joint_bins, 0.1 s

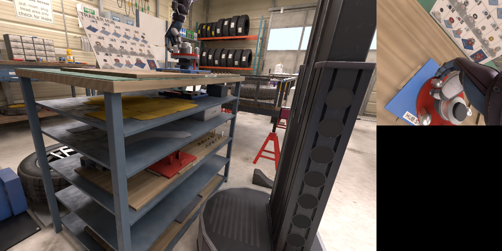R joints 76 33 -117 92 57 -55 88, 472 -119 978, -37 8 -93, 91 -18 -37, 31, tips 13 17 104, 20 61 105, 5 61 105, -8 33 54, -18 33 48. Torso joints 897. Base. Camera 126 707 891, 29 -91 -30, -95 -32 5

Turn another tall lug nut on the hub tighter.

130 129 129 131 129 126 128 100 128 128 128 128 128 128 128 128 128 128 128 128 128 128 128 128 128 128 128
